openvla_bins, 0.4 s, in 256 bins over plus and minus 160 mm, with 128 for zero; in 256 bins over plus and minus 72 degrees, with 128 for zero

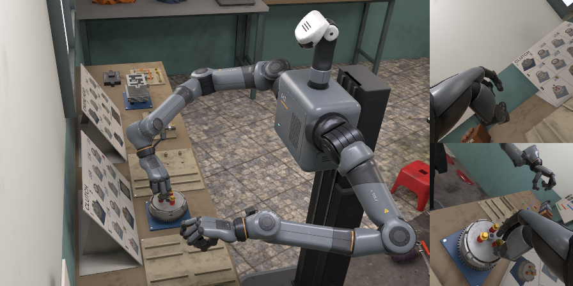R -186 170 1645, -1 86 52, 55 43 -71, 22, tips 17 28 124, 25 66 125, 6 66 125, -13 40 66. L -70 275 1308, -68 63 37, 73 54 42, 13, tips 17 -26 108, 26 -67 110, 6 -44 75, -13 -40 67. Base. Camera 1154, 4 -83 -55

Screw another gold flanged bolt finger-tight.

126 129 128 130 68 89 28 128 132 128 127 122 128 128 124 128 128 128 129 128 128 128 128 128 128 35 128 128 128 128 128 128 128 128 128 128 128 128 128 128 128
